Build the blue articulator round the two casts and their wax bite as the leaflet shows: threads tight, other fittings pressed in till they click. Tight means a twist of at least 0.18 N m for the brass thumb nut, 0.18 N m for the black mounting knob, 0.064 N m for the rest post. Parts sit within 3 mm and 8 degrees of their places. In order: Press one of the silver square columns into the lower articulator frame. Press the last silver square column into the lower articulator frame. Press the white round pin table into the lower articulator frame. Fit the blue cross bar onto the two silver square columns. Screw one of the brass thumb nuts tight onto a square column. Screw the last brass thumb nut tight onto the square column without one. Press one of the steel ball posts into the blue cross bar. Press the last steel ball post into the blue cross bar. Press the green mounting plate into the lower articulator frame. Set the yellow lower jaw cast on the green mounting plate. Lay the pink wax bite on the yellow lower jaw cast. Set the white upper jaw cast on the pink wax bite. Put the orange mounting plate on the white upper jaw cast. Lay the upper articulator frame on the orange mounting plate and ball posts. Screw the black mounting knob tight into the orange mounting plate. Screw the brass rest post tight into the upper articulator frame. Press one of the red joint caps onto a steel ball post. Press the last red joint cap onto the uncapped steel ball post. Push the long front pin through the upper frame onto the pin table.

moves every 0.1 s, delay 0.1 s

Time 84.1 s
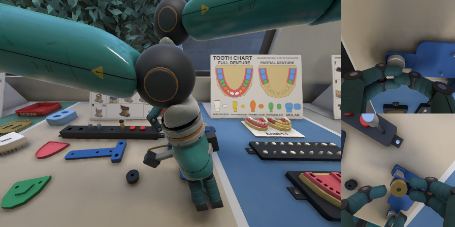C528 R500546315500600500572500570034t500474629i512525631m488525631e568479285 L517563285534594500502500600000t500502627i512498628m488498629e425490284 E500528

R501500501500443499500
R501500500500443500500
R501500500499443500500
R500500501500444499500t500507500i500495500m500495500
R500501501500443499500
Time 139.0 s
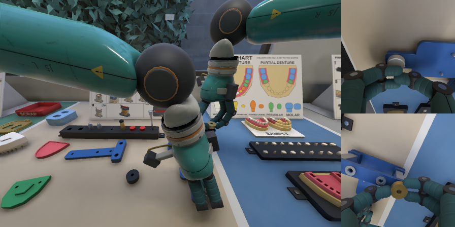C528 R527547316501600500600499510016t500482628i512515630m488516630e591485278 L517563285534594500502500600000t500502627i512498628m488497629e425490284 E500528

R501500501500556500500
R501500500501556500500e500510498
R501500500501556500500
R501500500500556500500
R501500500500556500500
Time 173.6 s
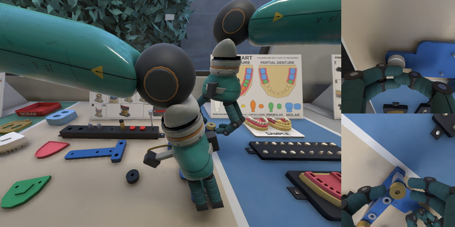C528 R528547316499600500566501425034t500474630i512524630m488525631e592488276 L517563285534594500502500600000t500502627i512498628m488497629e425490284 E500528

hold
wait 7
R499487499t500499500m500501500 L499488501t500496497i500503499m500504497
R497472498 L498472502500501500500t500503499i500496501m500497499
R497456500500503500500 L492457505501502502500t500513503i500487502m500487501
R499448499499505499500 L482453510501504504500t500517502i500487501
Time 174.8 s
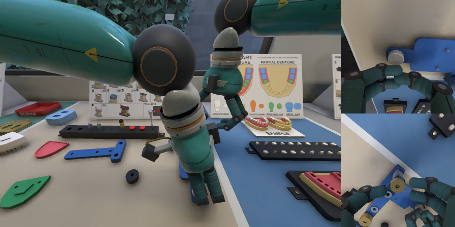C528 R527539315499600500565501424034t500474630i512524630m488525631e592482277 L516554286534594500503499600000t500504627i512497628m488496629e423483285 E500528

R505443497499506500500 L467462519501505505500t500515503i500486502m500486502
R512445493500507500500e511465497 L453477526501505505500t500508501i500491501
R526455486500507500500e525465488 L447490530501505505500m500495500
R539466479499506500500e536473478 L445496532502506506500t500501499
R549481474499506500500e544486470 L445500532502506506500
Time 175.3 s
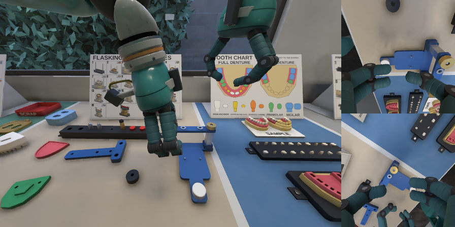C528 R535511311500600501556500417034t500473630i512525630m488525631e602465273 L494540298525597500512497599023t500520630i512481631m488481631e406472281 E500528

R553492472499506500500 L445500532501505506500
R554500471499507500500 L444502531501505506500
R553499471499507500500 L445500532502506506500
R553500470499506500500 L445501532501506506500e485492490
R553500471499506500500 L444501532501505506500
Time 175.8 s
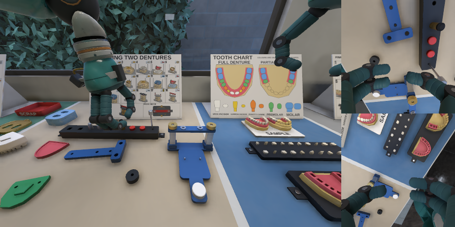C528 R567508293500600500544500410034t500473630i512525630m488525631e626460248 L460540317513599500524497597023t500521629i512480631m488480631e394468274 E500528

R549500474499506499500 L444500532501505506500
R542499478500505499500 L445502531501506506500
R533499483500504500500 L448509530501506506500
R525500487499503500500 L454516526501505505500
R514501493 L468523519501504504500
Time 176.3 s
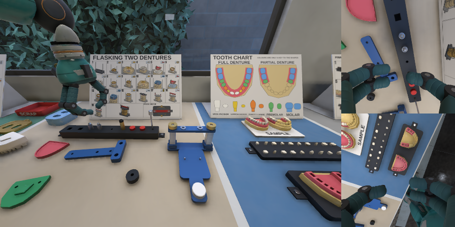C528 R587507282500600500536500407034t500473630i512525630m488525631e634452224 L432543333504600499534499594023t500521629i512480631m488480631e391470272 E500528

R504500498 L483526511501503504500
L493518504
hold
hold
hold
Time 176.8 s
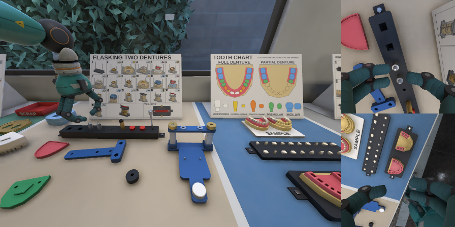C528 R588507282500600499536499407034t500473630i512525630m488525631e635451223 L427550336500600500536500593023t500521629i512480631m488480631e392473273 E500528

hold
hold
L501512499
L501524498
L500526498499500500500
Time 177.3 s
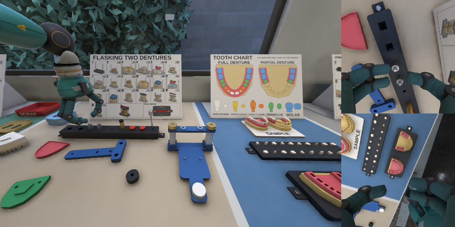C528 R588508282500600499536499407034t500473630i512525630m488525631e635451223 L427556336500600500536500593023t500521629i512480631m488480631e393476273 E500528

L499518500
L500510500
hold
hold
Lt500495501i500504500m500504500
Li500505500m500505500
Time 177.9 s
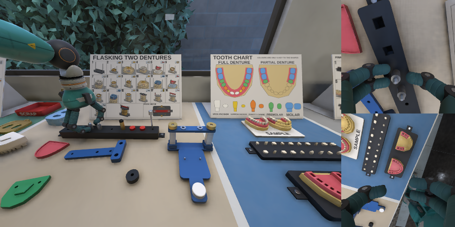C528 R588507282500600499536499407034t500473630i512525630m488525631e635451223 L427560336500600500536500593022t500520629i512481631m488481631e394478273 E500528

Lt500495500i500505500m500505500
Lt500497500i500505500m500505500
Lt500497500i500505500m500505500
Li500505500m500505500
Lt500497500i500505500m500505500
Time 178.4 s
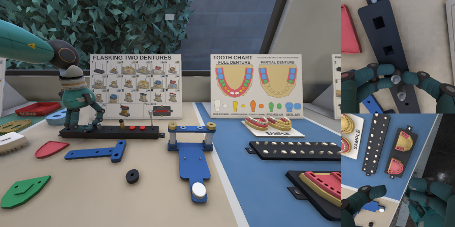C528 R588507282500600499536499407034t500473630i512525630m488525631e635451223 L427560336500600500536500593008t500514630i512488631m488488631e394478273 E500528

Lt500496500i500505500m500505500
Lt500501500i500505500m500500499
Lt500500499i500501499m500502499
Lt500497497i500502498m500504498
Lt500495497i500502498m500505498
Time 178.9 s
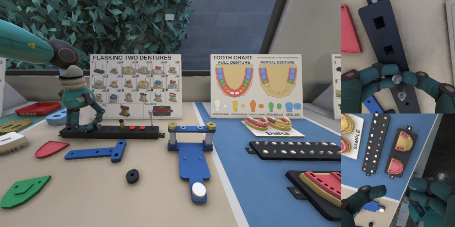C528 R588507282500600499536499407034t500473630i512525630m488525631e635451223 L427560336500600500536500593005t500513630i512492631m488489631e394478273 E500528

Lt500495497
Li500503498m500505497
Lt500495497i500504498m500506497
L500498501
L500488501i500504498m500507497
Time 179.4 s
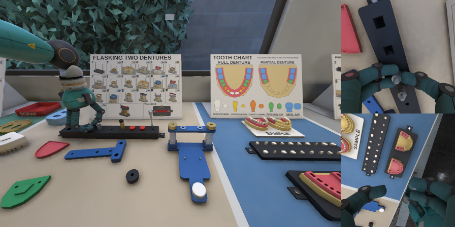C528 R588507282500600499536499407034t500473630i512525630m488525631e635451223 L427560335500600499536501593003t500511629i512493630m488490631e394478273 E500528

L501475500500499500500t500495497
L504460499500495500500i500504498
L511452497500490500500t500497499i500502499m500505498
L527453494500488500500
L543463489499487500500m500505497e512478508
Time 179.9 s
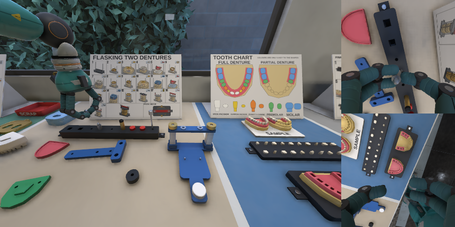C528 R588507282500600499536499407034t500473630i512525630m488525631e635451223 L430542335500600501527499596002t500511629i512493630m488491631e392468273 E500528

L556477486499487500500
L561490485499487500500
L563498484499486500500t500496498i500503499
L563499484500486500500
L564500484500486499500i500502499
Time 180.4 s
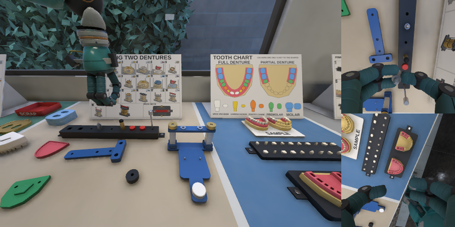C528 R588507282500600499536499407034t500473630i512525630m488525631e634451223 L462534327500600500502500600002t500511629i512493630m488491631e407464281 E500528

L563500485500486499500
L563501485500487499500
L562501485500487500500
L556503486500488500500
L546506488500490499500
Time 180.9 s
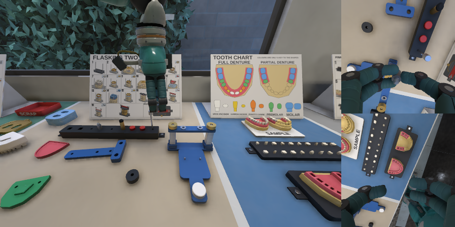C528 R588507282500600499536499407034t500473630i512525630m488525631e635451223 L498534318500600501475500597002t500511629i512493630m488491631e431466287 E500528

L530512492500493499500
L515516496500496500500
L505512499
L501504500500500499500
hold
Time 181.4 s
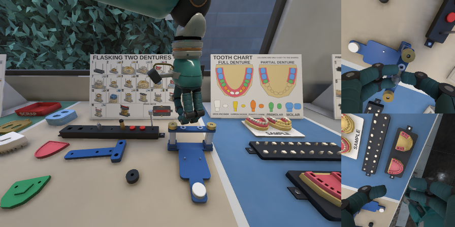C528 R588507282500600499536499407034t500473630i512525630m488525631e634451223 L507540316501600500468500595002t500511629i512493630m488491631e438469288 E500528

hold
L499507505499500500500
L500513509499500499500
L500510507499500499500
hold
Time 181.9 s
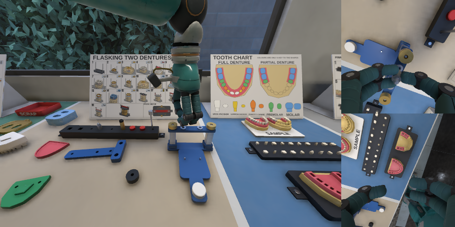C528 R588508282500600499536499407034t500473630i512525630m488525631e635451223 L507543318502600499468502595002t500511629i512493630m488491631e439472288 E500528

hold
hold
L500501500
L501503500499500499500
L501504500
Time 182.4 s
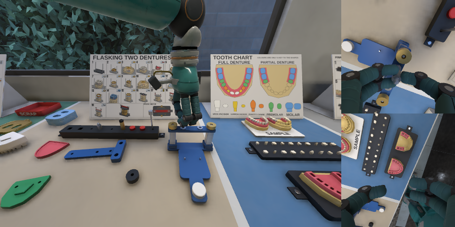C528 R588507282500600499536499407034t500473630i512525630m488525631e635451223 L507544318503600498468502595002t500511629i512493630m488491631e439472288 E500528

L501505500
L500505500t500497499m500505496
L500505499
L500505500
L500506500
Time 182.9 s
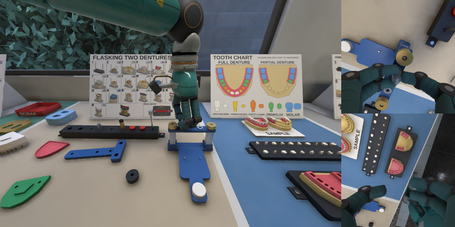C528 R588507282500600499536499407034t500473630i512525630m488525631e634451223 L507546318503600498468503595002t500512629i512493630m488491630e440474288 E500528

L500505500
hold
Lt500496498i500503499m500505497
Lt500495498m500506497
hold
L500500500
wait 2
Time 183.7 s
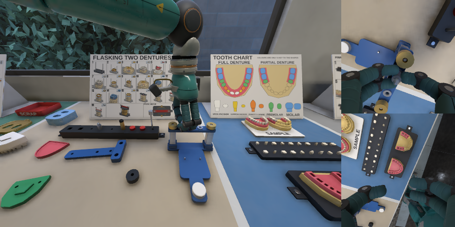C528 R588508282500600499536499407034t500473630i512525630m488525631e635451223 L507547318503600498468503595002t500511629i512493630m488492630e440474288 E500528

hold
L500500500
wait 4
Lt500498499i500502499m500503498
Lt500501500i500499500m500499500
Lt500502500i500498500m500498500
Lt500503500i500497500m500497500
Lt500504500i500496500m500496500
Lt500508500i500489500m500491500
Lt500506500i500488500m500490500
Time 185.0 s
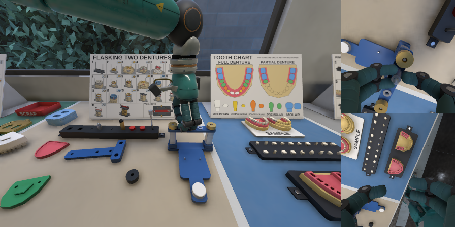C528 R588507282500600499536499407034t500473630i512525630m488525631e635451223 L507547318503600498468503595013t500517629i512488630m488486630e439474288 E500528

Li500492500m500494500
Li500497501
Li500500501m500500501
L500493500
L500482500t500501500
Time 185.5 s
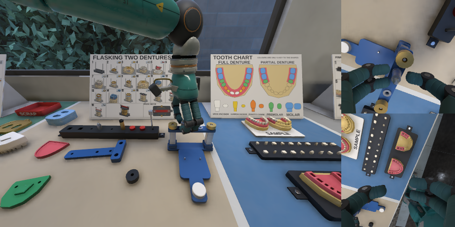C528 R588507282500600499536499407034t500473630i512525630m488525631e635451223 L507547318503600498468503595023t500520629i512480631m488480631e439474288 E500528

L488477503500501500500
L468482508500502500500
L451489512500503500500
L444495513500503501500
L442499513500503501500
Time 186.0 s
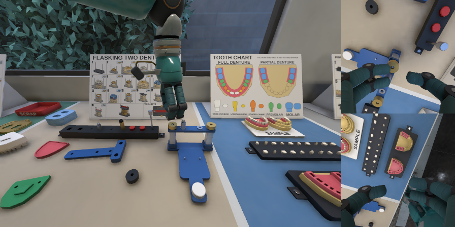C528 R588507282500600499536499407034t500473630i512525630m488525631e634451223 L492538322503600498471502596024t500521629i512480631m488480631e424468286 E500528

L442500513500504501500
L442500514500504501500
L442501514501504501500
L442502514501504500500
L442503514500504501500
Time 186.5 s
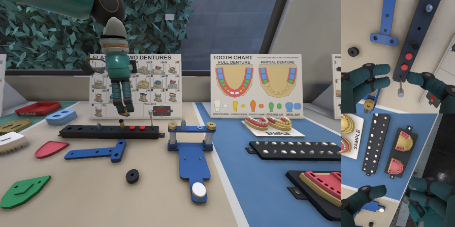C528 R588507282500600499536499407034t500473630i512525630m488525631e635451223 L460538329502600499478501598024t500521629i512480631m488480631e403468279 E500528

L445509513500503501500
L452517511501503501500
L466524508501503501500
L480528505
L492523502500501501500
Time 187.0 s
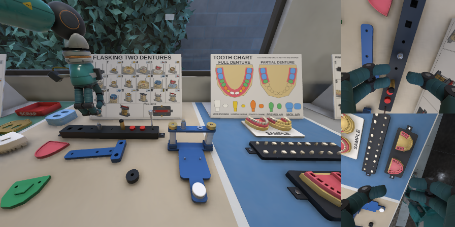C528 R588507282500600499536499407034t500473630i512525630m488525631e635451223 L436546335501600499484501599024t500521629i512480631m488480631e395473275 E500528

hold
L500501500
hold
hold
L500507501
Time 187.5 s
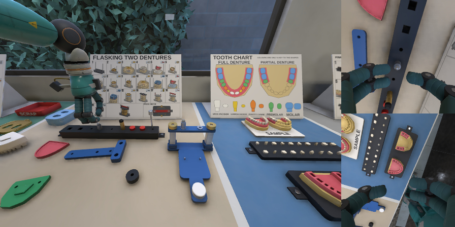C528 R588507282500600499536499407034t500473630i512525630m488525631e634451223 L435551335500600499485501599024t500521629i512480631m488480631e395474275 E500528

L499518501501500499500
L499524500
L500521500
L501513500
hold
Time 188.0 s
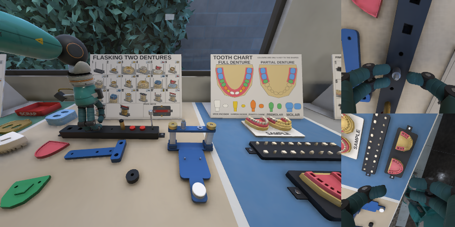C528 R588507282500600499536499407034t500473630i512525630m488525631e635451223 L434560335501600500485500599024t500521629i512480631m488480631e397479275 E500528

hold
Lt500499501i500501500m500501500
Lt500495501i500505500m500505500
Li500505500m500505500
Lt500496500i500505500m500506500
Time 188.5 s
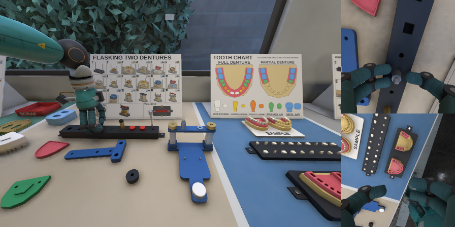C528 R588507282500600499536499407034t500473630i512525630m488525631e635451223 L434560335501600500485500599016t500517630i512484631m488485631e396479275 E500528

Lt500497500i500505500m500506500
Lt500497500i500505500m500506500
Lt500497500i500505500m500506500
Lt500496500i500505500m500506500
Lt500496499i500505499m500501499
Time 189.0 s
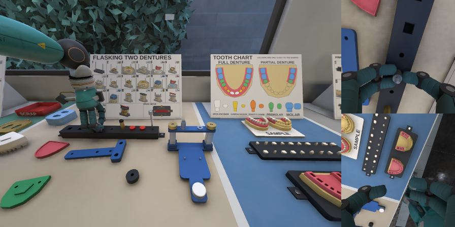C528 R588507282500600499536499407034t500473630i512525630m488525631e635451223 L435560335501600500485500599006t500514630i512491631m488491632e396479275 E500528

Lt500501500i500505500
Lt500498498i500501499m500504497
Lt500496497i500502498m500506497
hold
Lt500495497m500506497
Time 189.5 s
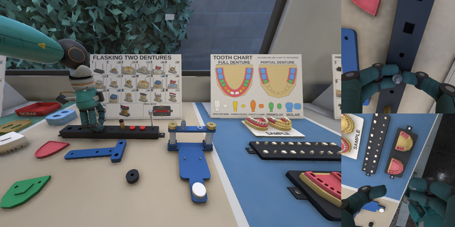C528 R588507282500600499536499407034t500473630i512525630m488525631e635451223 L435560335501600500485500599004t500512629i512493630m488491631e396479275 E500528

Li500503498m500507497
Lt500495497i500504498
L499493501m500508496
L499482501t500494497i500504498
L501467501500501500500i500504498
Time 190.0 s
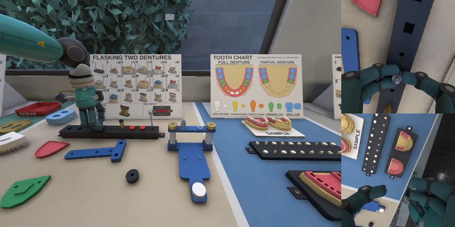C528 R588507282500600499536499407034t500473630i512525630m488525631e634451223 L434555335501600500485500599002t500512629i512493630m488492631e396477275 E500528

L504456499500502500500t500495497m500506497
L515451497500503500500t500496498i500503499m500505498e501472501
L529452494499503500500
L543464491499503500500
L555481488499503500500
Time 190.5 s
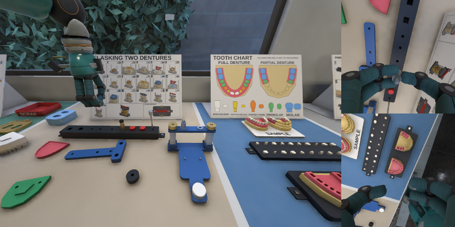C528 R588508282500600499536499407034t500473630i512525630m488525631e635452223 L446534333501600501490500599002t500512629i512493630m488492631e398465276 E500528

L560493487499503500500
L561497488499503500500
L562499488500503500500
L562500487500503499500
L561500487500503499500
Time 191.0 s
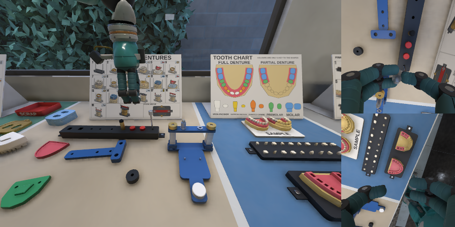C528 R588508282500600499536499407034t500473630i512525630m488525631e635451223 L479532326501600500495500600002t500512629i512493630m488492631e418465285 E500528

L562500487500503499500
L561502488500503500500
L560503488500503500500
L554509489500503499500
L544516491500502499500
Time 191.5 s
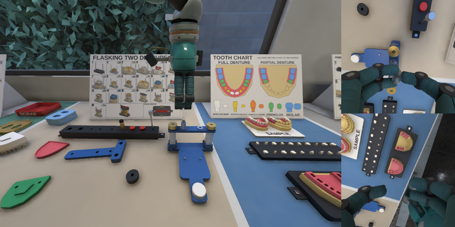C528 R588508282500600499536499407034t500473630i512525630m488525631e634451223 L512533319501600499501501600002t500512629i512493630m488492631e444468288 E500528

L528522494
L513524497500501500500
L503518499
hold
L500501500501500499500
